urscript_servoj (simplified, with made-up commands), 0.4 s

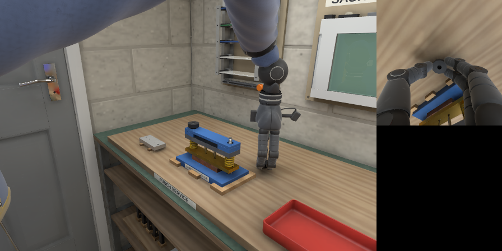R joints 116 9 -124 80 -65 30 -82, 876 18 814, -1 0 -100, -47 -88 0, 25, tips 0 -27 177, 15 21 178, -15 22 178. Torso joints 467. Camera 450 -556 1170, 29 90 -34, 95 -32 -2
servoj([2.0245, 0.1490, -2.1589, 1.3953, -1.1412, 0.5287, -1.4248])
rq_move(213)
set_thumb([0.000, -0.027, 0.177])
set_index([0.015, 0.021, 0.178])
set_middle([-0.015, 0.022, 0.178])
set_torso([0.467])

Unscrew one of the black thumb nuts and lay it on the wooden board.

servoj([2.0105, 0.1490, -2.1587, 1.3937, -1.1358, 0.5157, -1.4095])
rq_move(237)
set_thumb([0.000, -0.015, 0.173])
set_index([0.015, 0.012, 0.175])
set_middle([-0.015, 0.013, 0.175])
